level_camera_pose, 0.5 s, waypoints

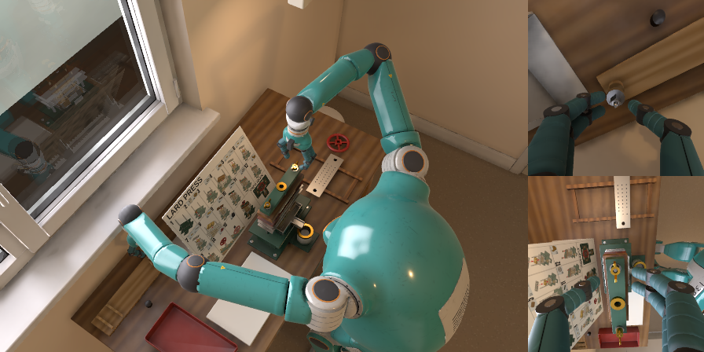R 84 1193 840, 0 100 0, 84 0 -54, 44, tips 0 -31 145, 12 30 146, -12 30 146. L -395 1418 633, 0 100 0, -90 0 -44, 31, tips 0 26 145, 12 -23 146, -12 -22 147. Base. Camera 1511, -1 84 55, 100 1 0
R521798460500600500584500446044t500500500i500500500m500500500 L401855408500600500410500456031t500500500i500500500m500500500 B500500500

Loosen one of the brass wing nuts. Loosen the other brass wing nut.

Rt500501500 L404813409500600500405500468037t500502500i500497501m500496500
